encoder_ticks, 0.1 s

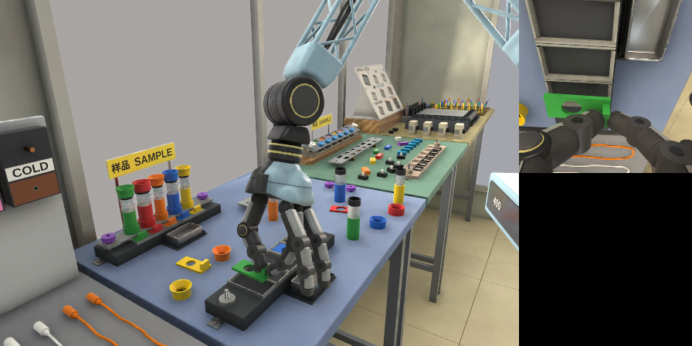R joints 46 37 58 131 -36 22 -121, 569 110 83, 12 31 -94, -93 37 0, 1, tips 0 -13 175, 30 94 176, 0 12 178, -30 95 176. Torso joints 504. Base. Camera 428 648 426, 25 -92 -31, -97 -25 -4
2567,2468,2707,3539,1634,2299,669,1,0,-13,175,30,94,176,0,12,178,-30,95,176,504,0,0,2048

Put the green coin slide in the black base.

2551,2475,2686,3542,1619,2280,675,0,0,5,165,30,94,177,0,-19,162,-30,94,176,504,0,0,2048
